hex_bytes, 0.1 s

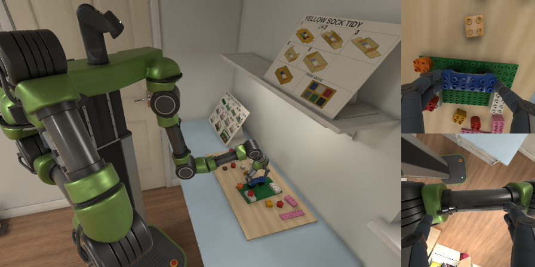R -305 305 380, 0 100 0, 76 0 -65, 126, tips 0 -75 146, 12 74 147, -12 74 147. L 332 857 885, 0 100 -2, 93 1 37, 89, tips 0 54 145, 12 -52 147, -12 -52 146. Base. Camera 1699, 1 54 84, 100 -2 0

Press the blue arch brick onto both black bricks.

7FB7FF801800800800000800800800800800800800800800804800833800800800695800800800800800800800800800800800800
